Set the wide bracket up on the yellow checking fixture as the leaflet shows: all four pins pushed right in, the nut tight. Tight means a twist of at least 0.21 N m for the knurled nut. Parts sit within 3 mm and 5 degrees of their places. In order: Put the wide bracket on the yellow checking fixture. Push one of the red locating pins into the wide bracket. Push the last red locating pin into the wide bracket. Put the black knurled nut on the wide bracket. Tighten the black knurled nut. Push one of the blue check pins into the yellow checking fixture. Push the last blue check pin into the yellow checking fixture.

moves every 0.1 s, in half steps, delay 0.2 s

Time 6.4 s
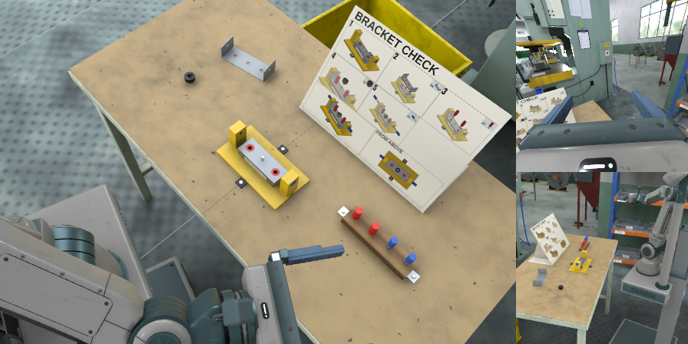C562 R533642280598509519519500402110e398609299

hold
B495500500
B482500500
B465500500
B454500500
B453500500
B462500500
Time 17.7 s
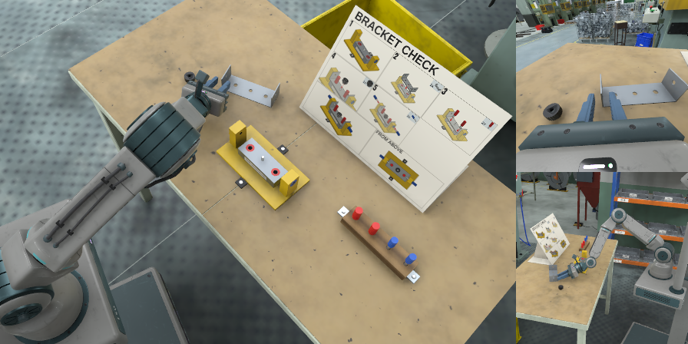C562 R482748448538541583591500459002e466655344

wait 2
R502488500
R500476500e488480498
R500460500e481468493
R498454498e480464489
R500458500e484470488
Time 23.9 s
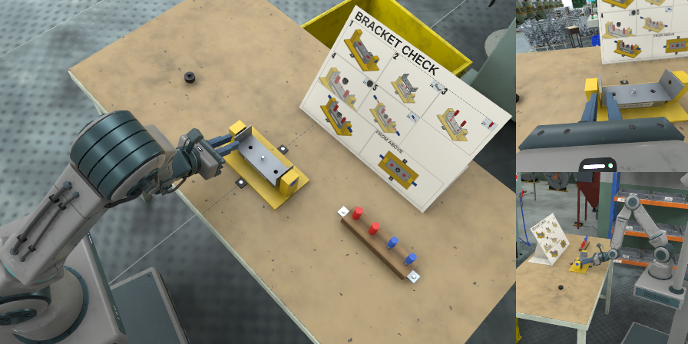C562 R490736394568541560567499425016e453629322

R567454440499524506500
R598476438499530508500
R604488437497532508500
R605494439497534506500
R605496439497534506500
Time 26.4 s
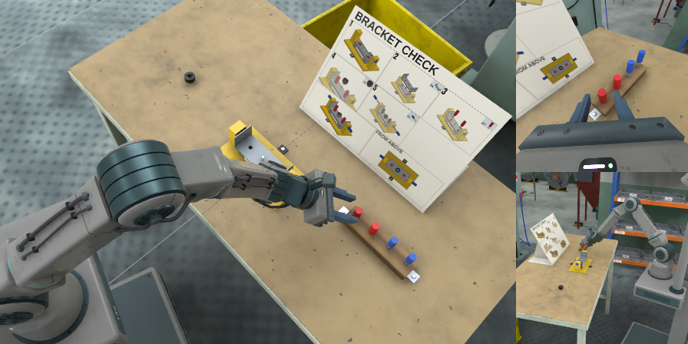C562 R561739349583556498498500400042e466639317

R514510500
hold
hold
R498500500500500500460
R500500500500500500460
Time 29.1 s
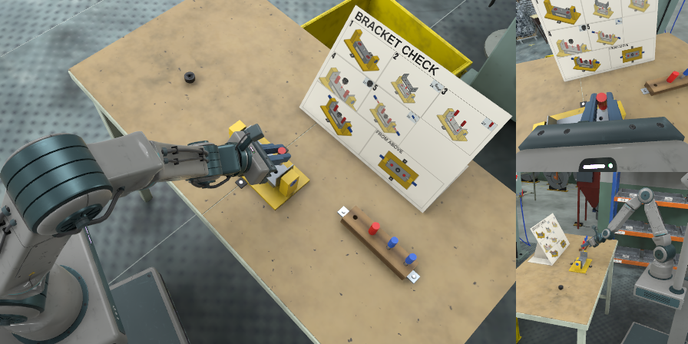C562 R518726379571555544553500415017e448622308

R500520498
R502506498
hold
R500500500
hold
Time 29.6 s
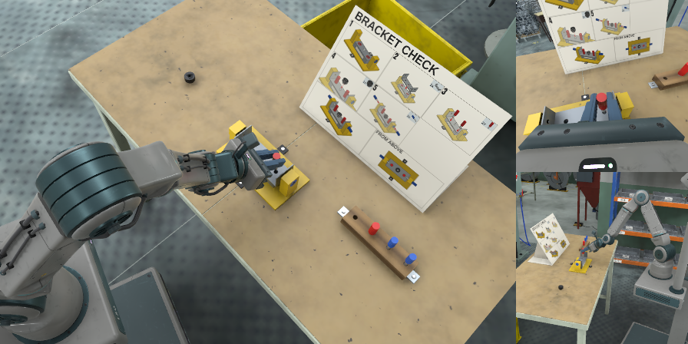C562 R518730379571555544553500415017e452625308

R500506500
R502514500498498500500
R502520500
R502520500
R500522500
R500526500
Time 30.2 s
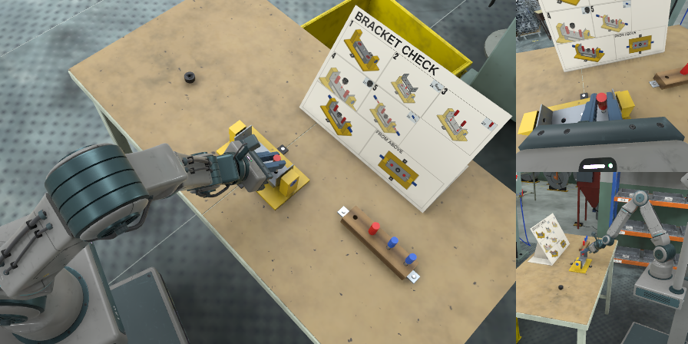C562 R518734379570556545554499416017e455627309

R498530500
R500532498
R498524498
hold
hold
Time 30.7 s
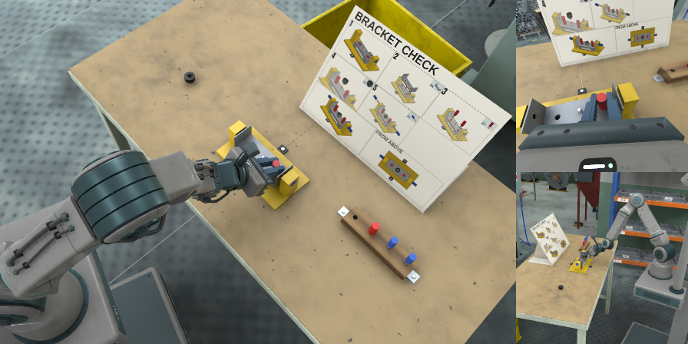C562 R518740379570555545554499416017e461632309

hold
R498504500500500502510
R498504500500500502507
R500502500
hold
hold
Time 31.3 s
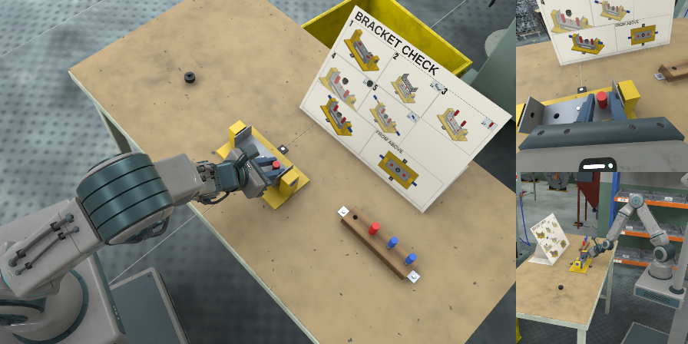C562 R518741379570556545554500416024e461633309

hold
R495486497
R491468493
R486446490
R490432485498504500518
R516430468498512500500
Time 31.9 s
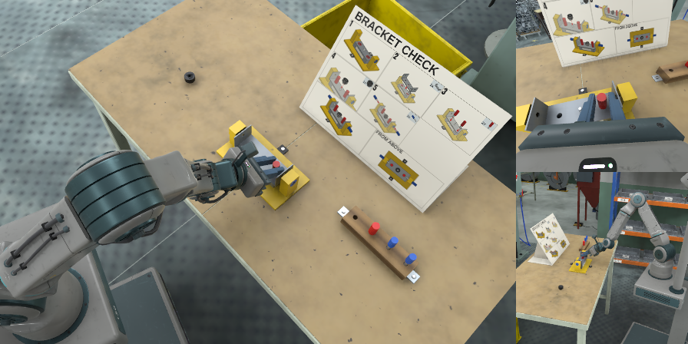C562 R516733377570556545554500416024e456628308

R546436449500520500500
R576458433500526500500e471482494
R589478429500528500500e496498501
R593492431500530500500
R593498431500530500500
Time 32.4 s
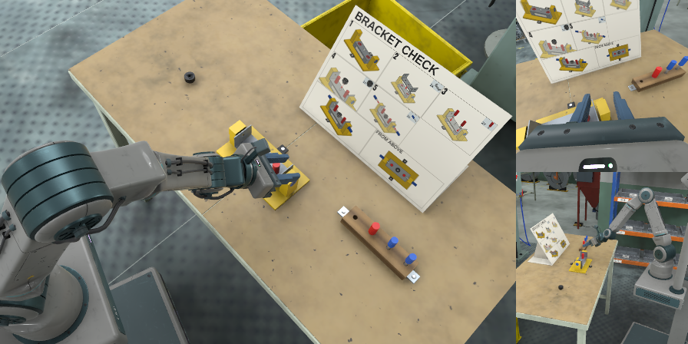C562 R529722365576556532539500408042e446621306

R593500431500530500500
R592502433500530500500
R590508433500530500500
R586520436500528500500
R574536449500522500500
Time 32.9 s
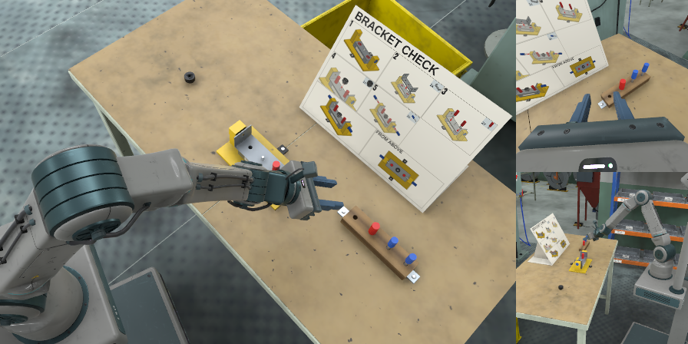C562 R552722348582556512514500401042e453626307

R559548462500516500500
R535546479500510500500
R517534492
R504518499
hold
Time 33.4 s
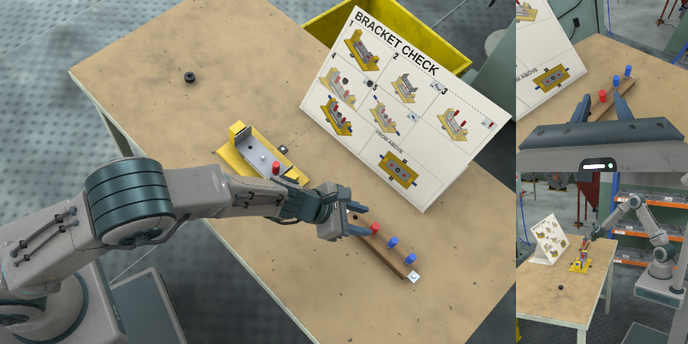C562 R565733340583556501502500400042e464635309

hold
hold
R508512501
R516524502
R527536502
R533532502
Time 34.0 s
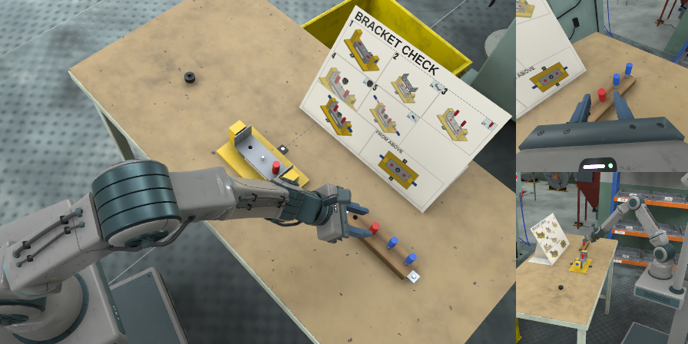C562 R566735340583556501502500400042e466637309

R530528500
R526520500
hold
R506502501
hold
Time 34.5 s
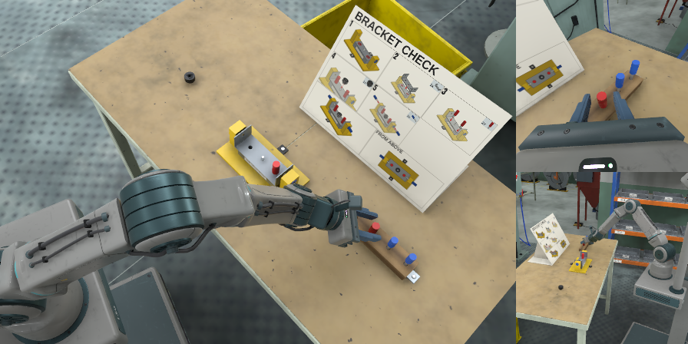C562 R573742340583556501502500400042e472644309

R500500500500500500460
R498500500500500500460
R498500500500500500467
R500500500
hold
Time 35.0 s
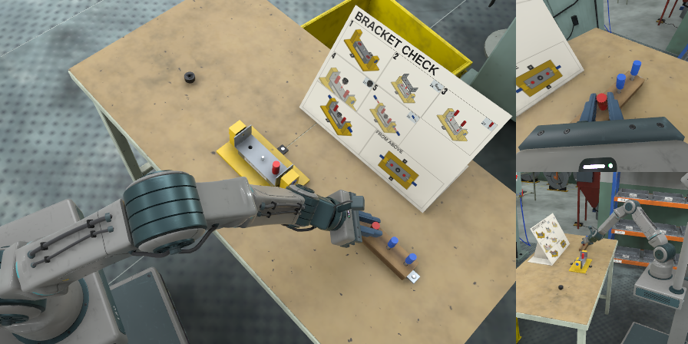C562 R573741340583556501502500400017e472644309

hold
R500484500
R500466500
R498442500
R492428503498498498500
R480416517500492500500
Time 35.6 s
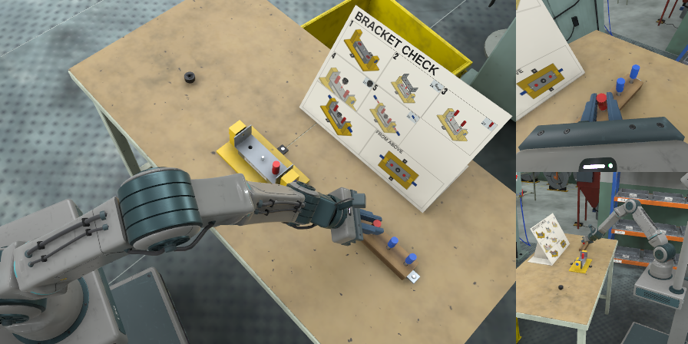C562 R573736340583556501502500400017e469641310

R462414533500486500500
R440428549500478500500
R422452563500472500500
R413478571500468500500
R409492575500466500500
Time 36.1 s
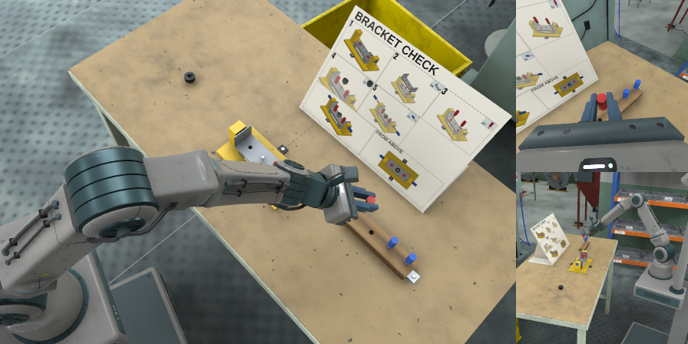C562 R559717351581556515519500402017e455627309

R409500575500466500500
R407500575500464500500
R407502575500464500500
R407500573500464502500
R407500573500466502500e485490492
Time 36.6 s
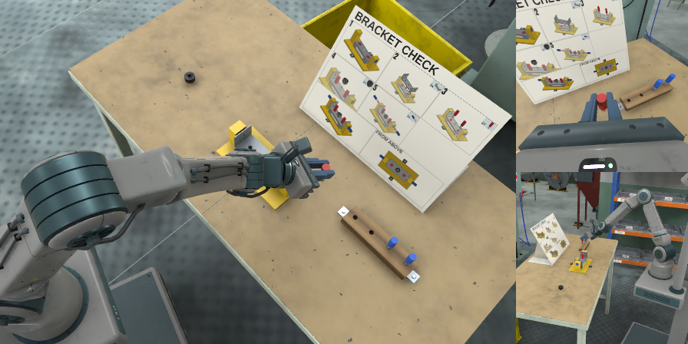C562 R536717370573556538547499412017e449622303

R405500574500466500500e487492496
R405504574500466500500e493498495
R409506571500466500500e501502494
R414514566500468502500e512508498
R421526559500472502500e527516502
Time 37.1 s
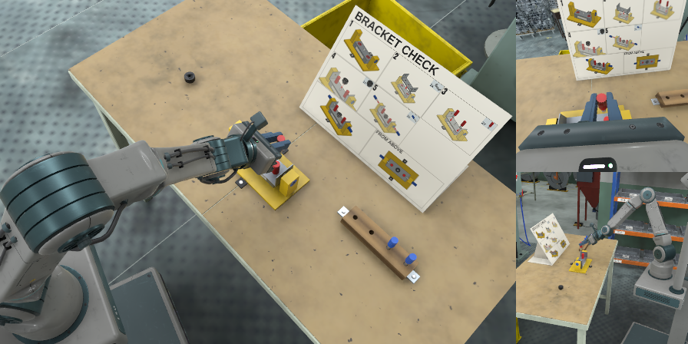C562 R513717388559556558570499429017e446621302

R441546544502478500500e544528508
R464558529502486500500e552538511
R482556515500492500500
R494540503
R498518498
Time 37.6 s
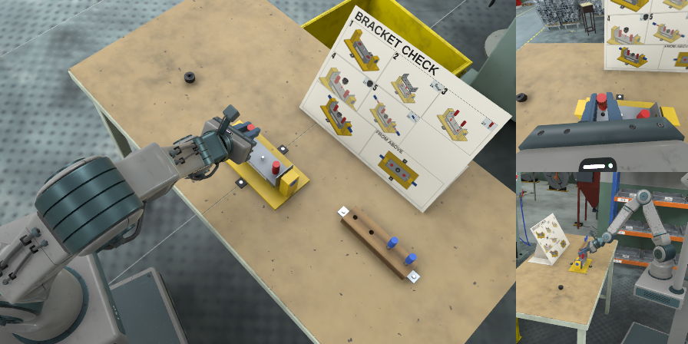C562 R502729397550556565580499439017e456627304

hold
R500500500
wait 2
R502508502
R505516503
R505520503
